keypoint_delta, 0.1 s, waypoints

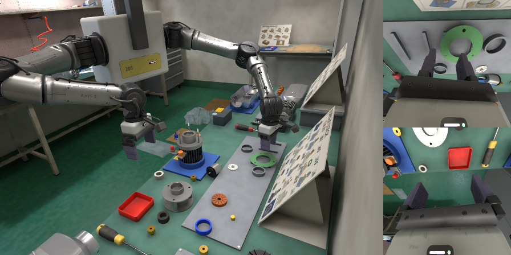R -197 404 686, 0 100 0, -39 0 -92, 94. L 283 566 909, 0 100 0, -67 0 -75, 45. Base. Camera 637, -4 45 89, 100 8 0

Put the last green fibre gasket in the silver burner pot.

R500500501 L501533502500500502501500500 B500500500
